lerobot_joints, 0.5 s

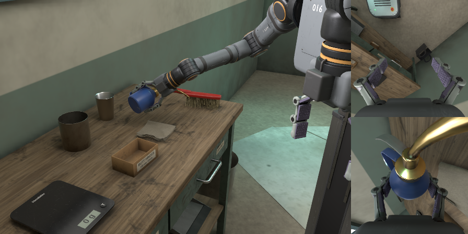R joints -19 54 111 2 -52 -12, 512 -476 102, 70 -40 -60, -41 46 -78, 75. L joints -3 132 120 126 -67 24, 402 337 329, 0 0 -100, 0 100 0, 106. Torso joints 747. Camera 742 658 599, -28 -85 -44, -95 31 0
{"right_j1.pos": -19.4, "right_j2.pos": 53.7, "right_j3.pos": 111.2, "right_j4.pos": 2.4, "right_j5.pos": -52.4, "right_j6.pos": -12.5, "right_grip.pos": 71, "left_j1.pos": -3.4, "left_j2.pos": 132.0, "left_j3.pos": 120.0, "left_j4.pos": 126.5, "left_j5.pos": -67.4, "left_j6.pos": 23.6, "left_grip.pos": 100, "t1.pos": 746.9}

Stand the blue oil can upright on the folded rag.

{"right_j1.pos": -18.9, "right_j2.pos": 49.5, "right_j3.pos": 113.5, "right_j4.pos": -0.7, "right_j5.pos": -55.8, "right_j6.pos": -31.6, "right_grip.pos": 62, "left_j1.pos": -3.4, "left_j2.pos": 131.8, "left_j3.pos": 120.0, "left_j4.pos": 126.3, "left_j5.pos": -67.5, "left_j6.pos": 23.7, "left_grip.pos": 100, "t1.pos": 747.1}
